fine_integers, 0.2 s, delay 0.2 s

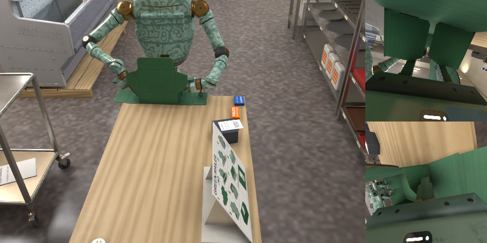R 484 -141 41, 39 60 -70, -5 -75 -66, 0. L 474 99 82, -7 -98 -17, 100 -7 1, 47. Base. Camera 2354 297 1176, -81 -7 -58, -6 100 -4
48355,-14111,4106,-23831,2454,-4627,0,47418,9930,8174,13949,12892,-11615,4715,0,0,0

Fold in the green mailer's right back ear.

50419,-8127,4031,-24176,2569,-5181,0,47236,9896,7438,14018,12930,-11617,4842,-9,-3,2
